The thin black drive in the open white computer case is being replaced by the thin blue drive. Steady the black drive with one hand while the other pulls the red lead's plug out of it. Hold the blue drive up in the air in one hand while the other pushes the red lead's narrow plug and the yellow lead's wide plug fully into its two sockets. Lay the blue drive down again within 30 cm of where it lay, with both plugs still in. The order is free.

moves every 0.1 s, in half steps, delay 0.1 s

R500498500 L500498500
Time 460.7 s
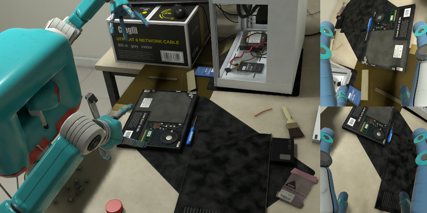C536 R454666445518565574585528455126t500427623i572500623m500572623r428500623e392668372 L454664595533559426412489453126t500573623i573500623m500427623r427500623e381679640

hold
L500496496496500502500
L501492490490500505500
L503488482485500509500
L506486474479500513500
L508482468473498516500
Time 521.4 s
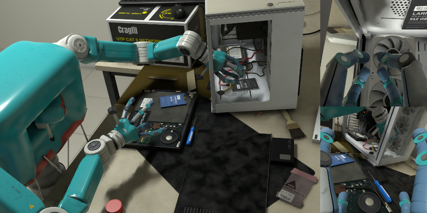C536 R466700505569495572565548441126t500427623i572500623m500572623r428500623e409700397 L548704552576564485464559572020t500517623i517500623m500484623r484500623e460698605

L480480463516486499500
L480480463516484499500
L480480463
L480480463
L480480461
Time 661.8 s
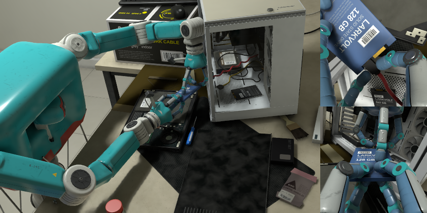C536 R493711538570494571564550441007t500490622i510500622m500510622r490500622e416706440 L512710555498598478430514570017t500515611i576500622m500485611r416500618e462679613

Ri468503471r528503478 L498494502t500507500i513500492r492500494
Ri468503471r528503478 L496486504i511500492r494500495
Ri468503471r528503478 L496478506i509500493
Ri468503471r528503478 L495472510r497500497
Ri468503471r528503478 L495470514r497500497
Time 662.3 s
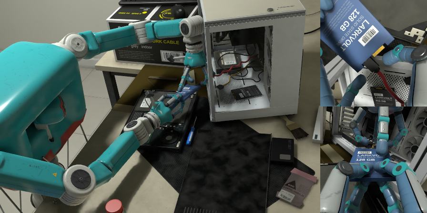C536 R493711538570494571564550441007t500490622i510500622m500510622r490500622e416706440 L511708556498598478430514570036t500525611i594500611m500475611r408500612e462677614

Ri468503471r528503478 L497474516e495476512
Ri468503471r528503478 L497478516r498500498e493474514
Ri468503471r528503478 L497486510
Ri468503471r528503478
Ri468503471r528503478
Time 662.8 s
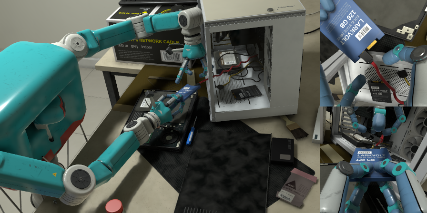C536 R493711538570494571564550441007t500490622i510500622m500510622r490500622e416706440 L511703559499598478430515570036t500525611i596500609m500475611r410500614e460673616

Ri468503471r528503478 Lr496500497
Ri468503471r528503478 L498496506502500498500
Ri468503471r528503478 L501494522506500496500
Ri468503471r528503478 L502490534508500493500r497500497
Ri468503471r528503478e510486493 L501492524r497500497
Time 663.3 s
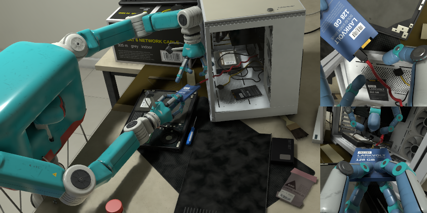C536 R493711538570494571564550441007t500490622i510500622m500510622r490500622e416706440 L511702562500598481430514570036t500525611i596500609m500475611r407500611e460672617

Ri468503471r528503478e521470489 L500494508502500498500r497500497
Ri468503471r528503478e523464491
R498496498i468503471r528503478e520464495 L500498504502500500500r497500497
R504496496i468503471r528503478e512478497 L504500526508504496500r497500497
R510496495i468503471r528503478e504492500 L511502551514508493500
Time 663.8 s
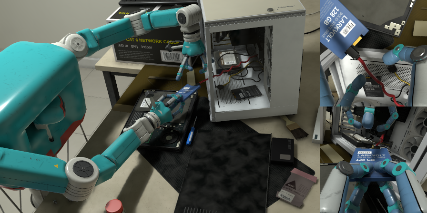C536 R494711538570494571564550441007t500490622i510500622m500510622r490500622e421698439 L512702567503599486431512572036t500525611i596500609m500475611r408500612e458670619

R510496495i468503471r528503478 L514510559518510493500
R510492495i468503471r528503478 L519516557520512493500
R512496495i468503471r528503478 L523528550520514493500
R514496495i468503471r528503478 L528536540519514491500
R512494495i468503471r528503478 L529544524517512491500
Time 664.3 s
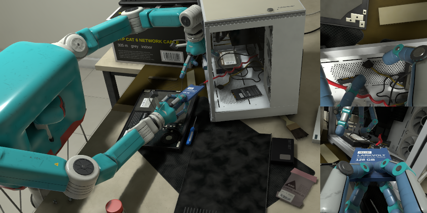C536 R497711537570494571564550441007t500490622i510500622m500510622r490500622e421698440 L518709581509600503441503581036t500525611i596500609m500475611r408500612e456669622

R512494493i468503471r528503478 L531548510515512491500
R512496493i468503471r528503478 L536548496511510489500
R512496495i468503471r528503478 L537544482509506489500
Ri468503471r528503478 L534534474506504492500
Ri468503471r528503479 L530524472502504494500
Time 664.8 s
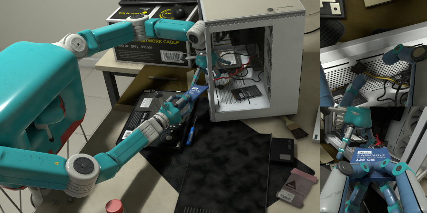C536 R501710535570494571564550441007t500490622i510500622m500510622r490500622e421697440 L527721581517598512447499585036t500525611i596500609m500475611r408500612e459675617

R498496500i468503471r528503479 L524516475
Ri468503471r528503479 L515510481
Ri468503471r528503478 L507504488
Ri468503471r528503478
Ri468503471r528503479
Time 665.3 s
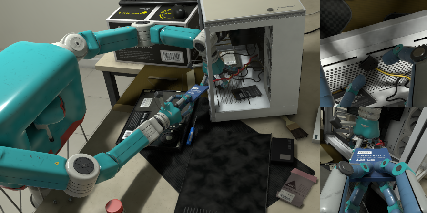C536 R501710535570494571564550441007t500490622i510500622m500510622r490500622e421697441 L532725575519597512448500586036t500525611i596500609m500475611r408500612e464679611

Ri468503471r528503479
Ri468503471r528503479 L500498502m500501500r496500496
Ri468503471r528503479 L504504500t500497499m500504498r497500497
Ri468503471r528503479 L508508496t500498500m500502500r496500496
Ri468503471r528503479 L510510495t500497499i499500501m500504498r497500497
Ri468503471r528503479 L508510495500498500500t500501500i501500500m500500501r496500496
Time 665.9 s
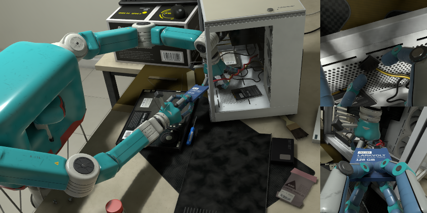C536 R501710535570494571564550441007t500490622i510500622m500510622r490500622e421697441 L534727575519597512448500586032t500523611i596500609m500478611r408500612e464680610

Ri468503471r528503479 L504504496t500500501r497500497
Ri468503471r528503479 L502498498t500500501
Ri468503471r528503479 Lm500499500
Ri468503471r528503479 Lm500499500
Ri468503471r528503479 L498498500i502500498
Ri468503471r528503479 L498500500
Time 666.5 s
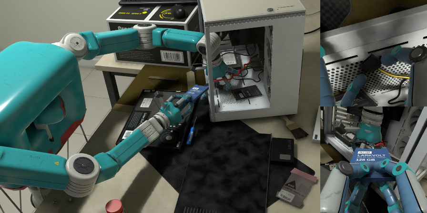C536 R501710535570494571564550441007t500490622i510500622m500510622r490500622e421697441 L535728574519597512448500585032t500522612i595500610m500477611r409500613e465681608

Ri468503471r528503479 L498504500
Ri468503471r528503479 L498508500
Ri468503471r528503479 L498508502
Ri468503471r528503479 L498498500t500501500
Ri468503471r528503479 L498496500
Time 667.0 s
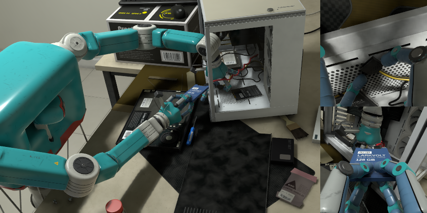C536 R501710535570494571564550441007t500490622i510500622m500510622r490500622e421697441 L535729574519597512448500585032t500522611i595500610m500477611r409500613e465681608

Ri468503471r528503479
Ri468503471r528503479
Ri468503471r528503479
Ri468503471r528503479
Ri468503471r528503479 Lt500499500i501500499r495500496
Ri468503471r528503479 Lt500495500m500505500
Ri468503471r528503479
Ri468503471r528503479 Lt500496500m500505500
